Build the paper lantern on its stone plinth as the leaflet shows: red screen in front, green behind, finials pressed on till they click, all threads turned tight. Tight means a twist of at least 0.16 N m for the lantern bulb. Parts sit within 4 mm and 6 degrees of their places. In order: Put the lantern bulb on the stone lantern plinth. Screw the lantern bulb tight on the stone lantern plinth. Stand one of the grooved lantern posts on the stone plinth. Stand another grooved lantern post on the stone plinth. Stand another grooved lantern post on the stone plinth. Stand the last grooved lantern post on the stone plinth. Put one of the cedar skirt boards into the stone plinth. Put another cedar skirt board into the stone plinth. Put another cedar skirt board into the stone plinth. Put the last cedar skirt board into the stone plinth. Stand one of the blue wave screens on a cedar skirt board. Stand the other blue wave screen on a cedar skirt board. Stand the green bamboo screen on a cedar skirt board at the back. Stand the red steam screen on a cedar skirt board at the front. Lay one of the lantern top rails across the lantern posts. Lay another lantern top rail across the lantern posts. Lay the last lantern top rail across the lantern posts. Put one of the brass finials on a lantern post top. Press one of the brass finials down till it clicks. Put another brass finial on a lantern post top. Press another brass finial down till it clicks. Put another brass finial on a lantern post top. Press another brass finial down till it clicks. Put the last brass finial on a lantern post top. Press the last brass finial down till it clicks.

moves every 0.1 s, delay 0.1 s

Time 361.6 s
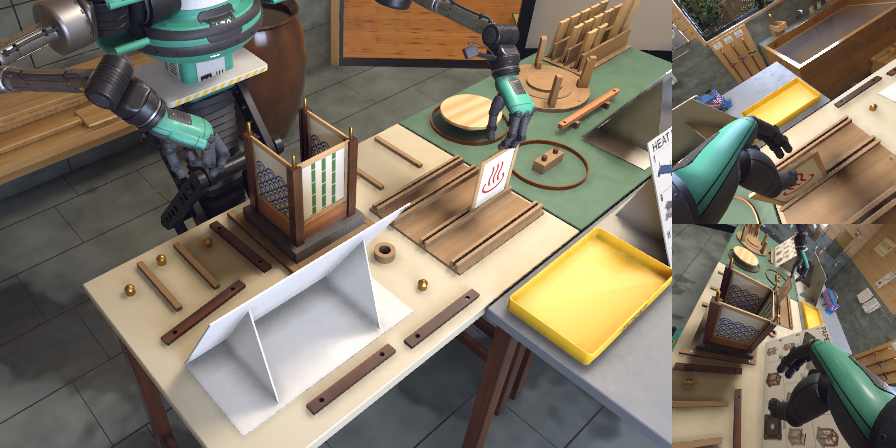C543 R439665464499600501596501529038t515521624i524573625m506573625r490540566l479539559e343631488 L589694531480597486445501584024t515472624i523434625m506434625r490459566l478461560e536647626

L500524500
L500522500
L500513500500501500500
L500504500
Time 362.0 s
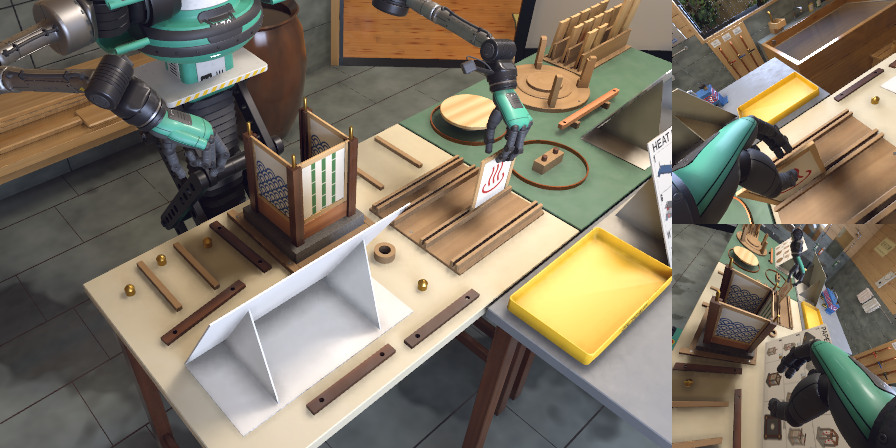C543 R439665464498600501596501529038t515521624i524573625m506573625r490540566l479539559e343631488 L589703531480597486446500584024t515472624i523434625m506434625r490459566l478461560e535650625

L500499500500500500500
hold
Lt500493500i498503500m498504501
Lt501486497i498507498m498507497
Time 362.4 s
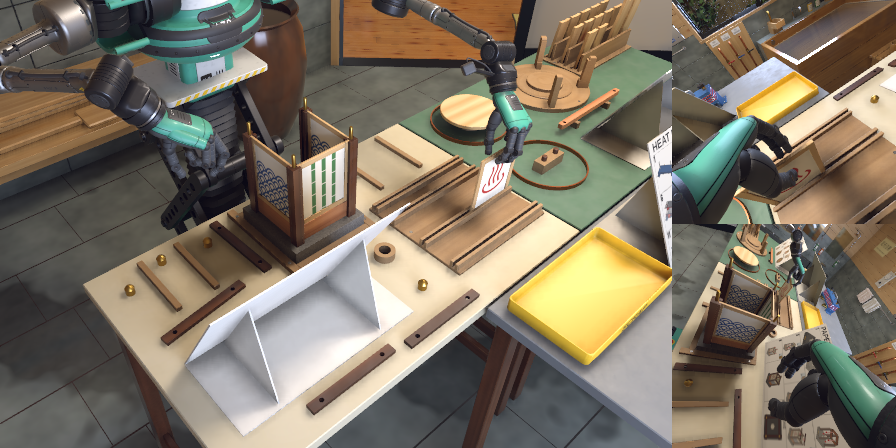C543 R439665464498600501596501529038t515521624i524573625m506573625r490540566l479539559e343631488 L589703531480597486446500584023t515472625i523434625m506434625r490459566l478461560e535651624

Lt502485496i499507498m499507497
Lt503485495i500507498m500507497
Lt502488496i500507497m500507496
Lt501488496m500507497
